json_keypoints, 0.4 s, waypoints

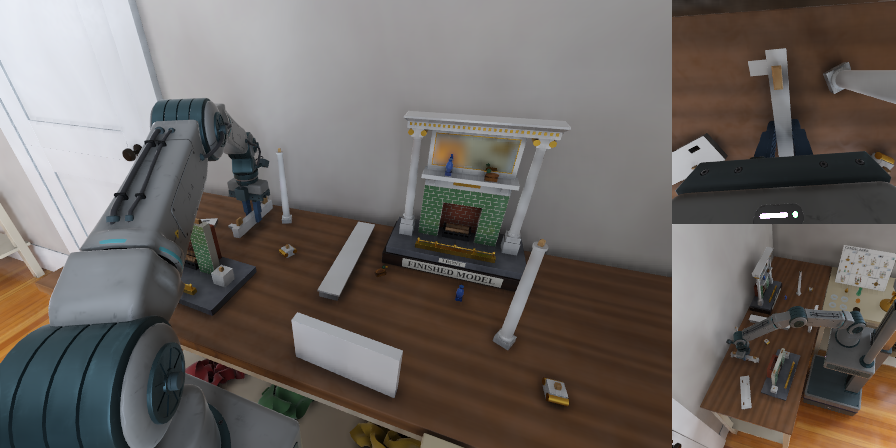R 680 301 33, 1 -1 -100, 4 -100 1, 21. Base. Camera -16 -258 525, 79 33 -52, 37 -93 -2
{"arm": {"points": [679.2, 301.8, 152.9, 679.4, 321.0, 32.7, 680.9, 280.5, 33.0]}, "base": [0.0, 0.0, 0.000]}

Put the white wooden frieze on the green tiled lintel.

{"arm": {"points": [615.1, 265.6, 212.3, 610.6, 274.0, 92.2, 620.5, 256.6, 92.3]}}
